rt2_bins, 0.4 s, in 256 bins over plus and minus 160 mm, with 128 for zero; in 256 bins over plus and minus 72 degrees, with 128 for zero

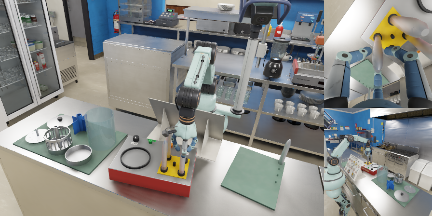R 588 59 222, 0 0 -100, -95 -33 0, 32, tips 0 -24 147, 21 12 147, -20 12 146. Base. Camera 1302 254 852, -80 -33 -50, -40 91 3

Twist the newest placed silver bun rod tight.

0 128 128 127 128 128 175 198 128 128 127 128 128 128 128 128 128 128 128 128
